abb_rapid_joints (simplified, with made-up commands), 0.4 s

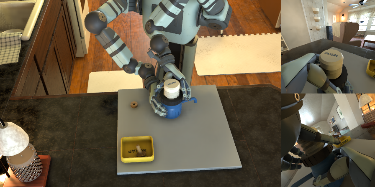R joints 101 5 43 105 -36 54 3, 497 174 966, 22 96 -17, 98 -22 2, 73, tips 12 -4 105, 17 83 105, 3 81 107, -11 82 103. L joints 146 -13 39 116 70 -9 118, 496 175 1014, 70 0 -72, 0 -100 0, 81, tips 12 22 98, 19 -95 102, 4 -98 104, -12 -102 97. Torso joints 683. Base. Camera 1273 393 1799, -66 -29 -69, -38 93 -3
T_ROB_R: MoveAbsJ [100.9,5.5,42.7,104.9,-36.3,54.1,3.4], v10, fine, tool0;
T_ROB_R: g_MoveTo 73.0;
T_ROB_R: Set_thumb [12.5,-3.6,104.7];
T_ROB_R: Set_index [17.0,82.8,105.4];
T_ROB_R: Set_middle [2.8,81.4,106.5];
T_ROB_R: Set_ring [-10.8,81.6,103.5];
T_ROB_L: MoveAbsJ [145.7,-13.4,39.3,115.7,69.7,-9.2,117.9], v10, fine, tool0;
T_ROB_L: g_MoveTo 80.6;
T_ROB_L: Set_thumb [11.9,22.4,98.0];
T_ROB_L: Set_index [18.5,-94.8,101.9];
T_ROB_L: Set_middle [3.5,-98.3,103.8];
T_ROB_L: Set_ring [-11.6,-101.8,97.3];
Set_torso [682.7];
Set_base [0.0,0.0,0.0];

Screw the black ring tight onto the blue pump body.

T_ROB_R: MoveAbsJ [100.9,5.5,42.7,104.9,-36.3,54.0,3.5], v10, fine, tool0;
T_ROB_R: g_MoveTo 58.1;
T_ROB_R: Set_thumb [12.4,24.4,105.8];
T_ROB_R: Set_index [14.9,67.9,107.2];
T_ROB_R: Set_middle [4.9,67.6,105.7];
T_ROB_R: Set_ring [-10.3,76.6,104.1];
T_ROB_L: MoveAbsJ [145.7,-13.4,39.3,115.6,69.7,-9.2,117.7], v10, fine, tool0;
T_ROB_L: g_MoveTo 66.4;
T_ROB_L: Set_thumb [15.4,-2.9,105.1];
T_ROB_L: Set_index [17.7,-89.5,104.1];
T_ROB_L: Set_middle [3.6,-73.9,106.7];
T_ROB_L: Set_ring [-11.6,-101.2,97.9];
Set_base [0.1,0.0,0.0];
